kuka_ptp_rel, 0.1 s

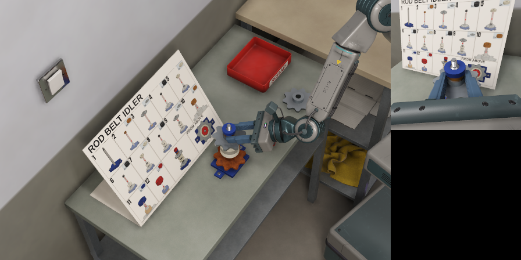R joints -30 38 42 120 -139 58 -41, 421 511 146, 76 55 -35, 59 -81 0, 33. Torso joints 453. Camera -399 1219 1621, 49 -35 -80, -64 -76 -6

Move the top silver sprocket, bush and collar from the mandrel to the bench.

PTP_REL {A1 0.19, A2 -0.99, A3 0.23, A4 -0.08, A5 0.82, A6 -0.81, A7 -0.51}
GRIP(21.4)
